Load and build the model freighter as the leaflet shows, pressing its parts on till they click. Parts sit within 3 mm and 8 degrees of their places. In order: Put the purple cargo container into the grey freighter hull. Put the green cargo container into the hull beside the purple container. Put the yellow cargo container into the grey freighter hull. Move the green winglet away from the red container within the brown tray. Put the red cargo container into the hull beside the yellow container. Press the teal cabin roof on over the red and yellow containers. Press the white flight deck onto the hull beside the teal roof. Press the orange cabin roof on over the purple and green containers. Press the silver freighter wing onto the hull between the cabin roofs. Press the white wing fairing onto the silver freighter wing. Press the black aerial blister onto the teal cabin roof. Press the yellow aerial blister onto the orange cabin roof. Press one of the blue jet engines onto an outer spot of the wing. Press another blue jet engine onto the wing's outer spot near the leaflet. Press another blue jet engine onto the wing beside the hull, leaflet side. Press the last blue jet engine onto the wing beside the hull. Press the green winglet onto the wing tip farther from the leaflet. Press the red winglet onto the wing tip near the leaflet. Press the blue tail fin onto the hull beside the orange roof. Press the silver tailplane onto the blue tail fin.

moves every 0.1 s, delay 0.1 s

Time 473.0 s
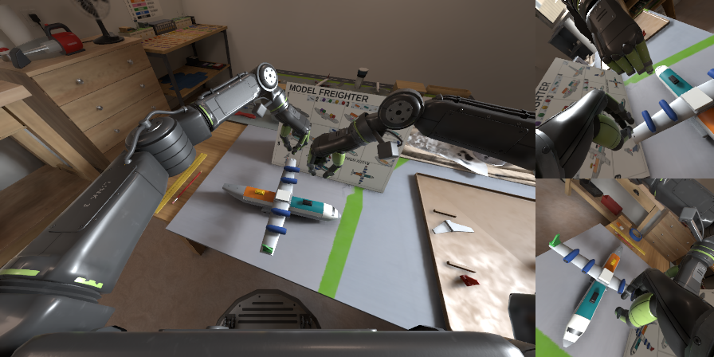C549 R536590334500600499405500532008t515530624i515563625m506544574r490540566l479539560e618542283 L521594363500600500403500524000t515465622i524450625m505450625r490459558l479459553e452552314 E500549

R501499501501502500500 Lt504472487i495514492m499514491r499499500l500500501
R499499499 Lt503478490i496510494m499510493r499499498l500499498
Lt502489495i498506497m499505497l500499498
Lt500498499i500503499m499501500r500499498l500499498
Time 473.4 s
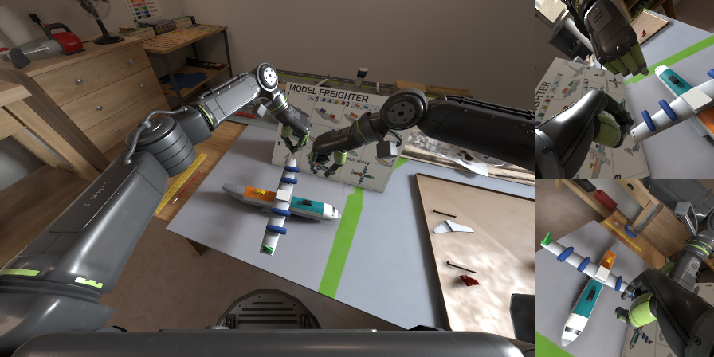C549 R537590335500600500407500536008t515530624i515563625m506544574r490540566l479539560e619541282 L521594363500600500403500524000t516457620i522452624m507455623r490457558l478459552e452552314 E500549

Lt499507502i501500501m499497502r500499498l500499498
Lt499509502i500498501m501496502
R498498499 Lt499507502r500501501l501501501
Lt500498500i499502499m500501500r500502503l501502503
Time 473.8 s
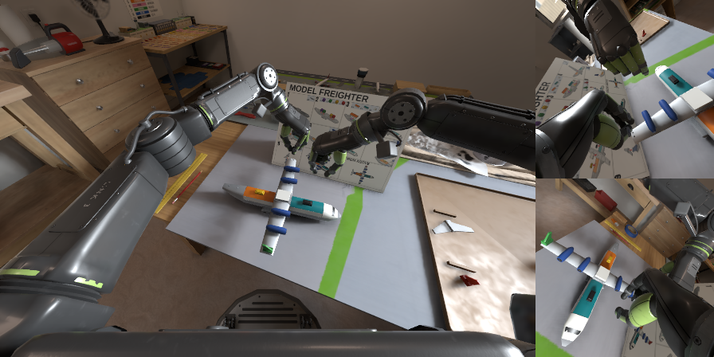C549 R537590335500600500407500536008t515530624i515563625m506544574r490540566l479539560e619541282 L521594363500600500403500524000t515464621i524452625m505451625r490457556l478458550e452552314 E500549

Lt502483494i498506496m499508495r500501503
R499499499 Lt504472487i497511494m499514491r500500501
Lt504477489i497509495m500510493r500499498l500499498
Lt503487494i500505497m500504497 B499502496
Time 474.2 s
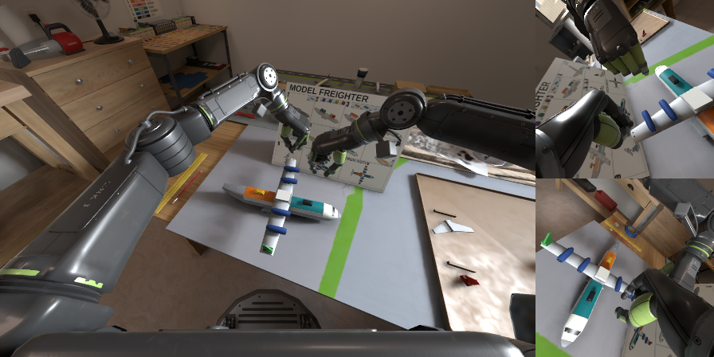C549 R537589335500600500407500536008t515530624i515563625m506544574r490540566l479539560e619541282 L521594363500600500403500524000t513460621i520455624m505455622r490458558l478459553e452552314 E500549

Lt502495498i504501500m499500500r500499498 B498508484
Lt501504501i505497501m500496502r500499498l500499498 B496517467
Lt500507502i502496501m501496503l500499499 B493525451
Lm501497502r500500501l501501501 B492530441
